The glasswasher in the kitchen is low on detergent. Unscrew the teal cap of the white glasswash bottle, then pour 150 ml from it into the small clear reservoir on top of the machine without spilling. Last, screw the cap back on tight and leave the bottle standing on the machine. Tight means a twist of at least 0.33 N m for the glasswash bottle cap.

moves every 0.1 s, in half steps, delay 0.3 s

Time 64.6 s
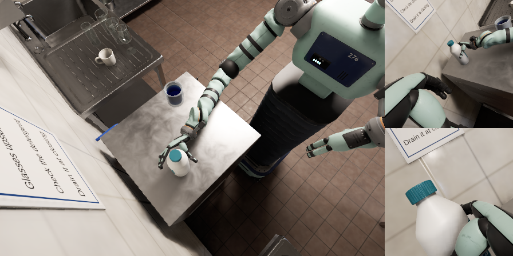C567 R480677288509515402401490490080t513470591i518600599m503597602e535682397 L582630288505599510596493528060t513497604i518424605m503424605e673588267

R497492544t500505504i500502498
R495486557t501505503i500503497
R495482569t502505503i500503497e479496570
R496476574t502504502i500503497e478490576
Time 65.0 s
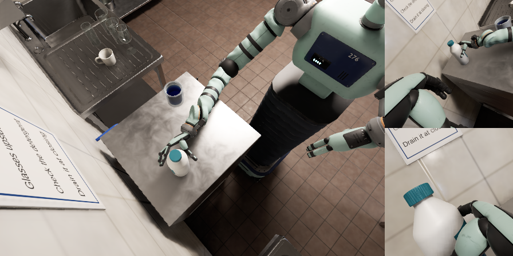C567 R480676291509516402401490490080t513474594i518594602m503598600e535683400 L582630288505599510596493528060t513497604i518424605m503424605e673588267

R494470573e481486571
R495466564t498501501e484484564
R496464555e485480555
R499470540e488482540
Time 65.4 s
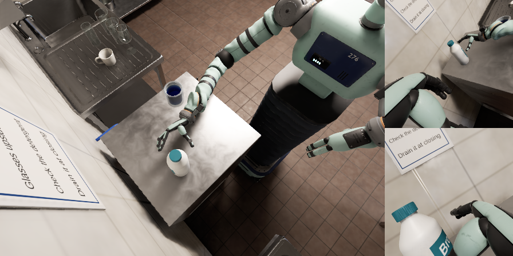C567 R478673305508516402401490490080t514480598i518594602m503598600e532683415 L582630288505599510596493528060t513497604i518424605m503424605e673588267

R499478526500498500500e493488524
R501488513i500503498e495492511
R502492504i500503498
Ri500503498
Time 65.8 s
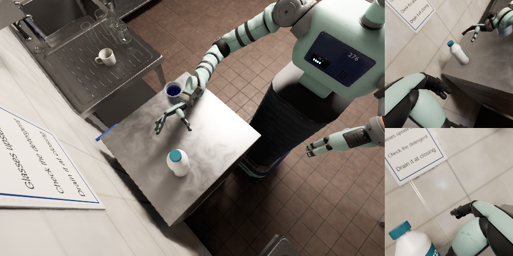C567 R477666318508515402401490490080t513481599i518594602m503598600e529680427 L582630289505599510596493528060t513497604i518424605m503424605e673588267

Ri500503497
hold
hold
hold
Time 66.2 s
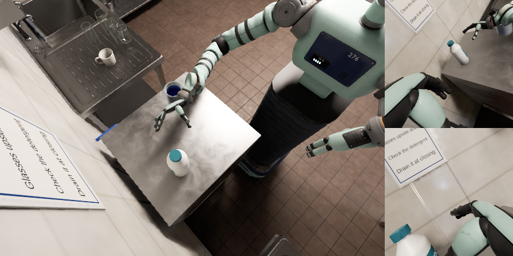C567 R477665319509515402401490489080t512481599i517594602m503598600e528679429 L581630288505599510596493528060t513497604i518424605m503424605e673588267

R501498503
hold
hold
hold
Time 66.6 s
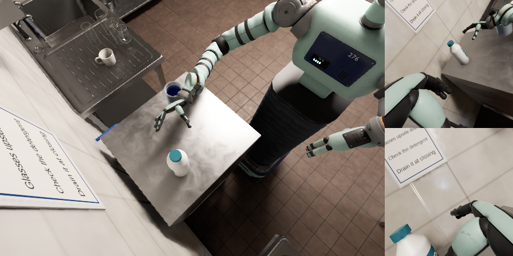C567 R477665319509515402401490489080t512481599i517594602m503598600e528679429 L582630288505599510596493528060t513497604i518424605m503424605e673588267

hold
hold
hold
hold
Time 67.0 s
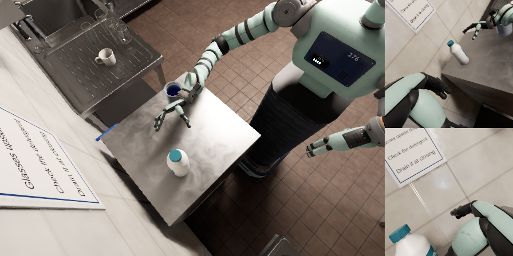C567 R477665319509515402401490489080t512481599i517594602m503598600e528679429 L582630288505599510596493528060t513497604i518424605m503424605e673588267

hold
hold
hold
hold
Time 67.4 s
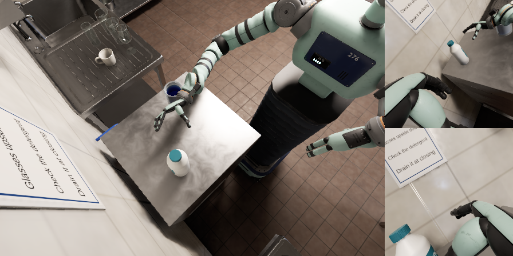C567 R477665319509515402401490489080t512481599i517594602m503598600e528679429 L582630288505599510596493528060t513497604i518424605m503424605e673588267

hold
hold
hold
hold
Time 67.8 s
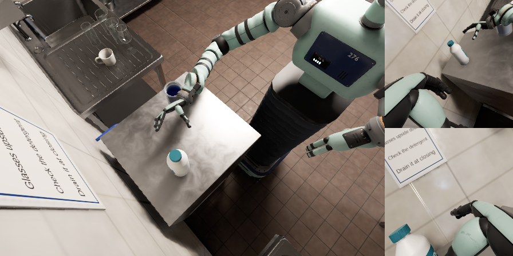C567 R477665319509515402401490489080t512481599i517594602m503598600e528679429 L582630288505599510596493528060t513497604i518424605m503424605e673588267

hold
hold
hold
hold
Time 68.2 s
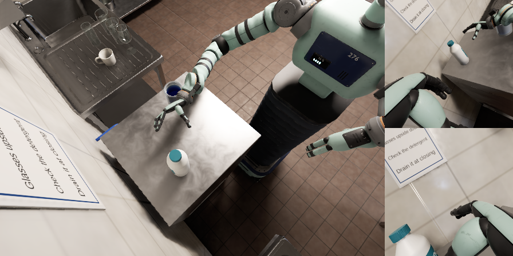C567 R477665319509515402401490489080t512481599i517594602m503598600e528679429 L582630288505599510596493528060t513497604i518424605m503424605e673588267

done
